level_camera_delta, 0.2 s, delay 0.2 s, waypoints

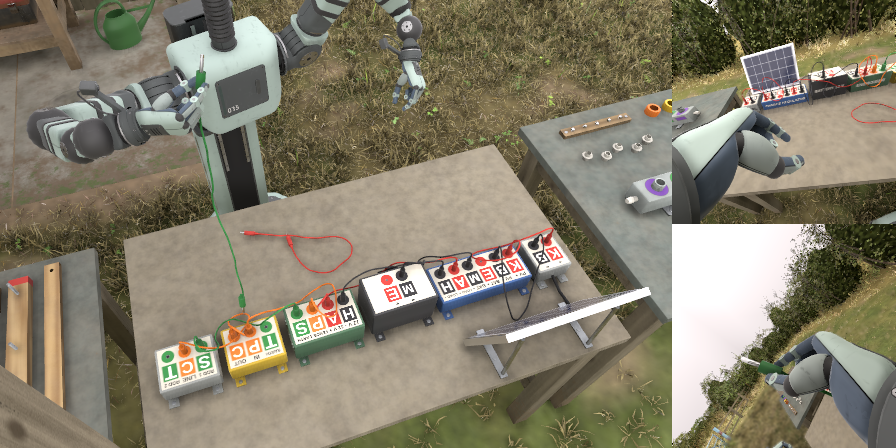R -233 575 698, 63 -28 72, 76 0 -66, 4, tips 15 27 105, 15 50 107, 5 38 52, -9 36 47. L 180 986 1126, -42 84 -35, -64 0 77, 14, tips 13 -21 104, 13 -58 105, 5 -37 62, -8 -34 56. Base. Camera 1238, 0 81 58, 100 0 0

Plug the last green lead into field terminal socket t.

R494501497500500499496t503514495i501484494m500500500r500499501 L496498498500500499501t500500500i500500500m500500500r500500500
